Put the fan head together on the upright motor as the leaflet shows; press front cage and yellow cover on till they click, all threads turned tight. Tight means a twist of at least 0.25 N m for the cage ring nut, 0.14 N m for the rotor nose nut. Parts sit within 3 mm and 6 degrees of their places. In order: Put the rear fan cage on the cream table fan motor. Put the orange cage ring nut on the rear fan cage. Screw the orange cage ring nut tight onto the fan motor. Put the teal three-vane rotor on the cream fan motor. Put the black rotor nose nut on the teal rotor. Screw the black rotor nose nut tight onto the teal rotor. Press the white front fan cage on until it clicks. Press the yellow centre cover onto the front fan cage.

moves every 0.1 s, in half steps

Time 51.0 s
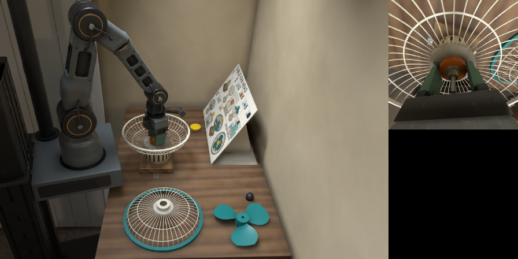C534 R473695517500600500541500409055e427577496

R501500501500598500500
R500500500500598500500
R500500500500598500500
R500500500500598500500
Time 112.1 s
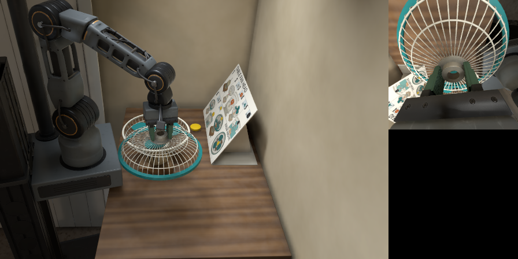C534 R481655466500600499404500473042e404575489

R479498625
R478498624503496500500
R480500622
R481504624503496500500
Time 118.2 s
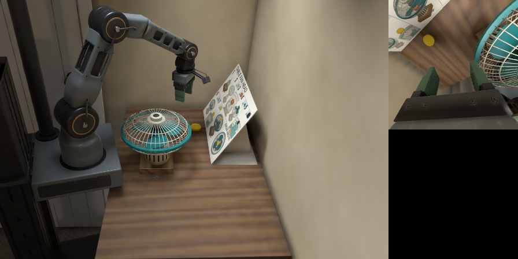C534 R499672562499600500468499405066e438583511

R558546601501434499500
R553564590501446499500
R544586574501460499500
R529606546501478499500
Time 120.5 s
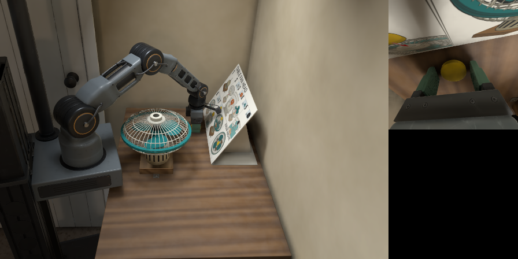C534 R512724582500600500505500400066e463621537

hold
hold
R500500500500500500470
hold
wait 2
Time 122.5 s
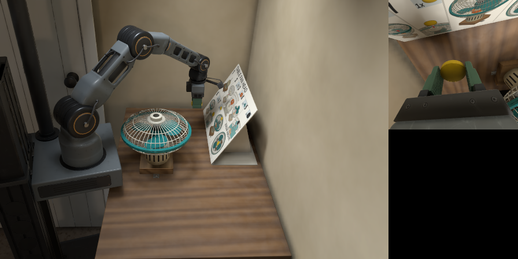C534 R512692581501600500505500400048e454602528

R479412435500508500500
R471430415499508501500
R461446405499510501500
R451456403499510501500
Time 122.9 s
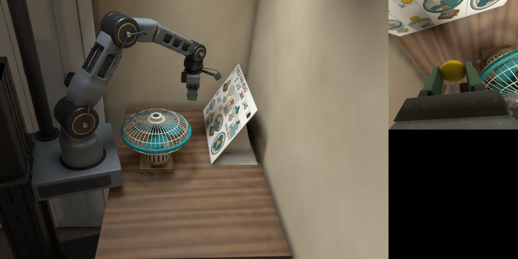C534 R505672563501600501498501400048e444587515

R443464403499510501500
R437470403499510501500
R434474405499510501500
R431474408499510501500
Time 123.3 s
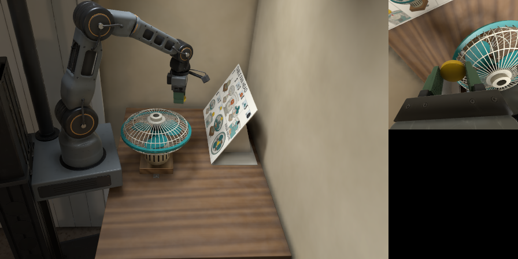C534 R493666545500600500492501400048e428577499

R429476408499512501500
R430478409500514500500
R438486418500514500500
R449496433497512500500
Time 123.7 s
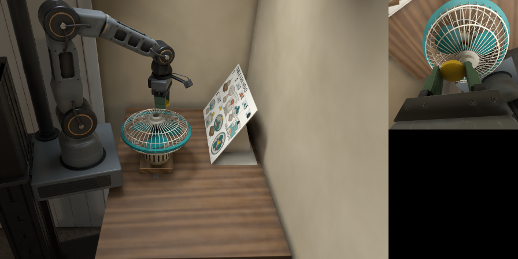C534 R477660523501600501481501402048e408575486

R470512459
R489522485499502501500
R500518497
hold
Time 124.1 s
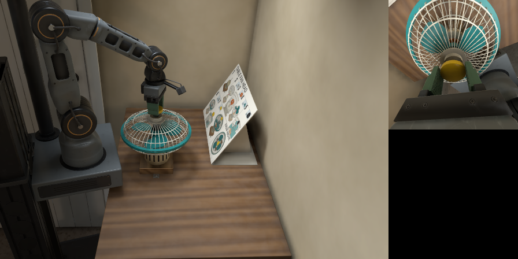C534 R473663518500600500479500402048e404575484

R500500500
hold
hold
hold
hold
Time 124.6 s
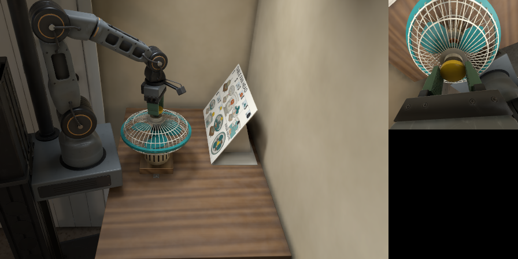C534 R473663518501600500479500402048e404575485

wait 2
R500502500
R499504499
R499506499
R500508500
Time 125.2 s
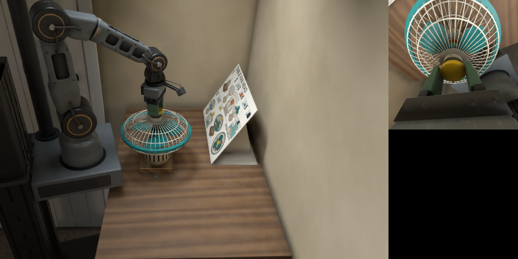C534 R472664518501600500479500402048e404575485

R500510500
R500510500
R500510500
R500508500
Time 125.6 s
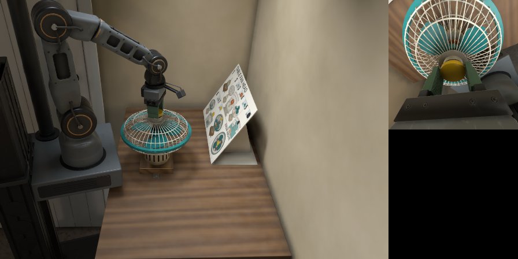C534 R472666518500600500479500402048e405575485

R500508500
R500510500
R500510500
R500510500
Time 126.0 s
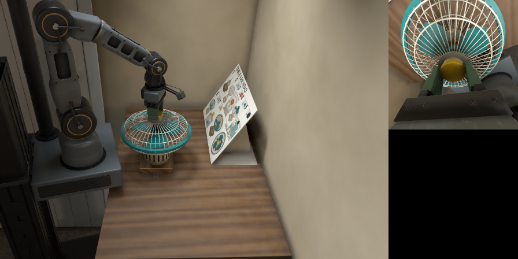C534 R472668518501600500479500402048e406575486

R500512500
R500516500
R500520500
R500524500
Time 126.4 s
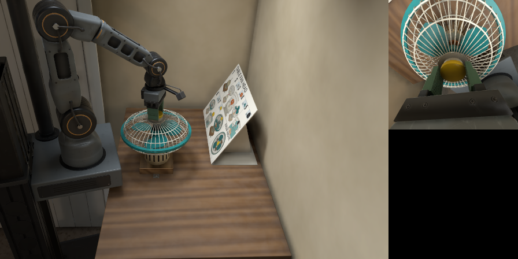C534 R473668518501600500479500402048e407575486

R500500500
hold
hold
hold
hold
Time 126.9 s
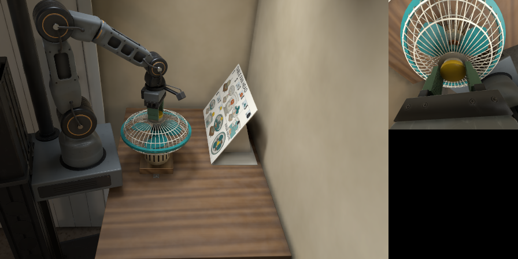C534 R473668518501600500479500402048e406575486

hold
R500498500
R500496500
hold
hold
hold
R500498500500500500516
R500500500
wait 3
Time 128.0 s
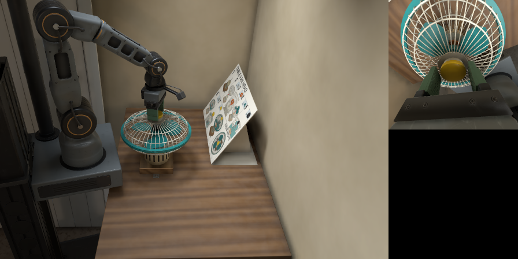C534 R473668518501600500479500402063e406575486

hold
hold
hold
R500484500
R500464500
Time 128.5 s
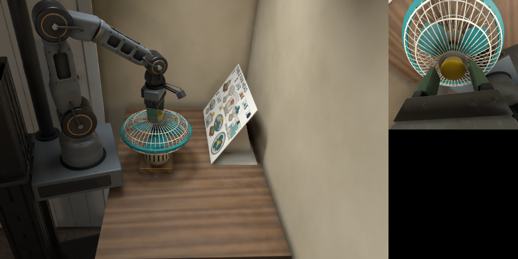C534 R473667518501600500479500402064e406575485

R497436500
R496418498
R494418497
R493430495
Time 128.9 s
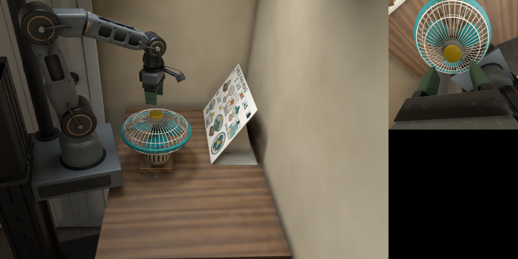C534 R472649517501600500479500402064e398576482

R494450497
R497470497
R500486500
hold
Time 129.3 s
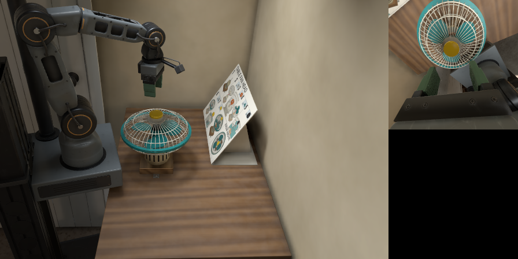C534 R471643517501600500479500402064e396576480

hold
hold
hold
hold
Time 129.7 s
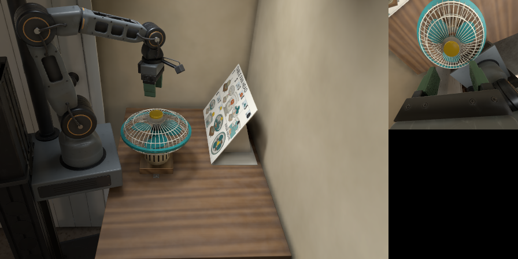C534 R471643517501600500479500402064e396576480

hold
hold
hold
hold
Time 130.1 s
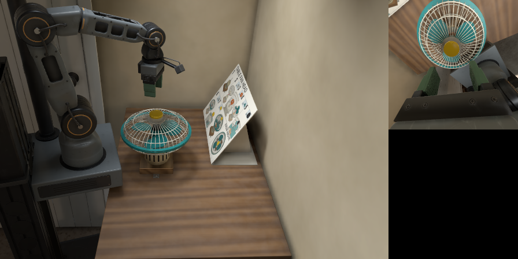C534 R471643517500600500479500402064e396576480

done
